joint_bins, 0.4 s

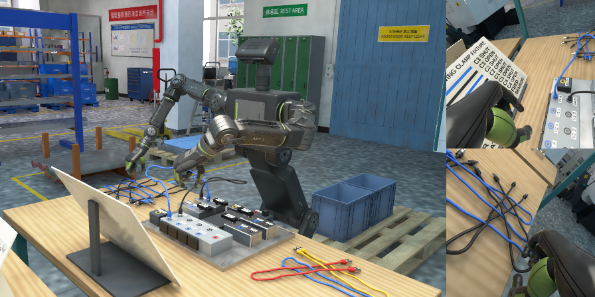R joints 15 105 -66 105 130 -1 -35, 315 -523 26, -1 1 -100, 100 4 -1, 18, tips 17 23 106, 17 68 107, 6 43 74, -10 41 66, -21 39 59. L joints 86 37 -74 52 113 -77 -32, 605 219 230, -23 -19 -95, -64 77 1, 15, tips 15 -26 124, 15 -68 126, 6 -43 74, -10 -40 66, -21 -39 60. Torso joints 452. Base. Camera 1358 1113 612, -69 -69 -23, -71 70 3

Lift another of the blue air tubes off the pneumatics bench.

81 127 161 126 113 146 156 35 128 130 129 127 129 129 128 128 130 128 127 130 128 127 130 128 128 128 128 128 128 128 39 128 128 128 128 128 128 128 128 128 128 128 128 128 128 128 128 128 128 128
